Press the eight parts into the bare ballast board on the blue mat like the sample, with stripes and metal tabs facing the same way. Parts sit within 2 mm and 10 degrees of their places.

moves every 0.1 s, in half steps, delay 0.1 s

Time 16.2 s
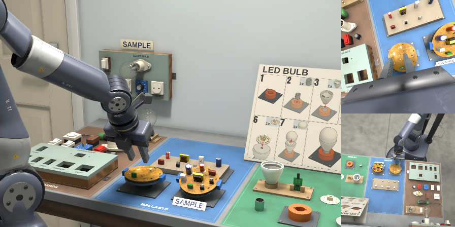C516 R478617548519586547592500462031e407518483

R545502592
R543508590504500499500
R538522581506500497500
R530538564
R520550541
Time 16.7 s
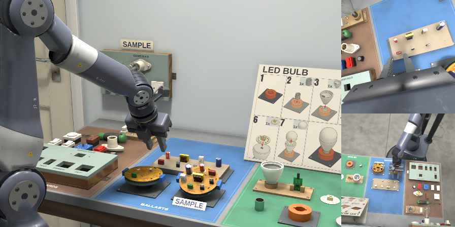C516 R488620571520584550592500462031e424519496

R512552522501500499500
R504542507
R500530500
R500516497
hold
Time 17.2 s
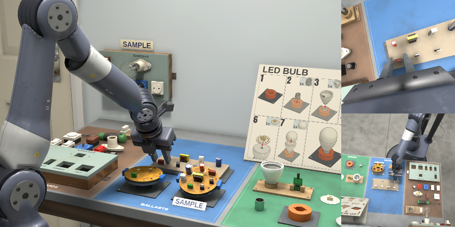C516 R490631576521584550592500462031e434522506

hold
R499498499
hold
hold
hold
R499498499
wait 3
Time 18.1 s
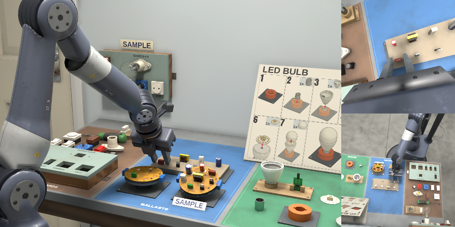C516 R490631576521584550592500462031e434522506

R500500500500500500470
hold
hold
hold
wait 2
R499488499
